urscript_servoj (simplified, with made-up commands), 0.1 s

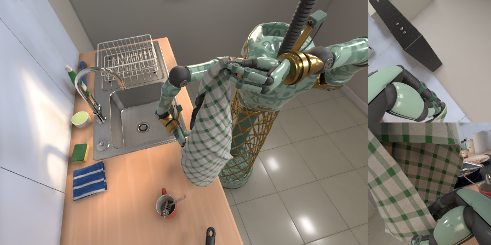R joints 120 42 -31 95 72 -84 -91, 336 -260 1078, -10 90 -42, 99 11 0, 29, tips 13 19 105, 18 60 105, 3 61 105. L joints 151 -6 60 60 138 2 -66, 417 -199 1550, -1 -99 14, -100 1 0, 0, tips 13 -34 105, 17 -40 105, 3 -36 105. Torso joints 834. Camera 691 -212 1771, -54 -16 -83, -22 98 -4
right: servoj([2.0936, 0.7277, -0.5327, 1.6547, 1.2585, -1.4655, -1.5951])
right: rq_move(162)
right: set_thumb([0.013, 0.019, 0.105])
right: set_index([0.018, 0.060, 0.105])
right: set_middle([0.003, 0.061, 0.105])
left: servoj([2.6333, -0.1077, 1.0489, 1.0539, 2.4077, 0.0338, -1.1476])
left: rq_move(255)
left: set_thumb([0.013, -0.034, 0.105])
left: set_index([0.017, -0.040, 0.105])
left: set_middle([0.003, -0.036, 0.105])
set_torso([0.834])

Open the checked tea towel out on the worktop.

right: servoj([2.0922, 0.7284, -0.5315, 1.6535, 1.2587, -1.4653, -1.5952])
right: rq_move(191)
right: set_thumb([0.013, 0.025, 0.105])
right: set_index([0.018, 0.055, 0.105])
right: set_middle([0.003, 0.057, 0.105])
left: servoj([2.6328, -0.1080, 1.0492, 1.0527, 2.4078, 0.0347, -1.1474])
left: set_thumb([0.015, -0.055, 0.095])
left: set_index([0.016, -0.025, 0.097])
left: set_middle([0.005, -0.031, 0.102])
